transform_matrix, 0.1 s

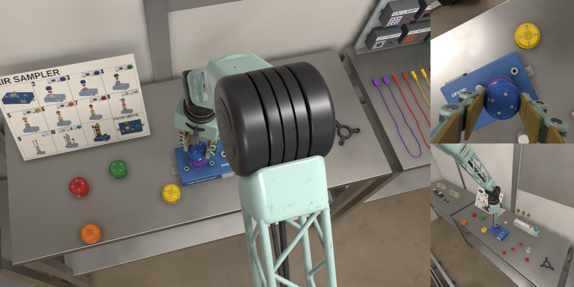R 810 10 1012, 0 2 -100, 56 83 1, 56. Base. Camera 318 148 2151, 39 -15 -91, -25 -97 5
matrix: -0.827 0.562 0.000 0.810 0.562 0.827 0.016 0.010 0.009 0.013 -1.000 1.012; gripper: 0.056
base: 0.000 0.000 0.000

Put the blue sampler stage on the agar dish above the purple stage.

matrix: -0.828 0.561 0.002 0.810 0.561 0.828 0.004 0.010 0.001 0.005 -1.000 1.004; gripper: 0.051
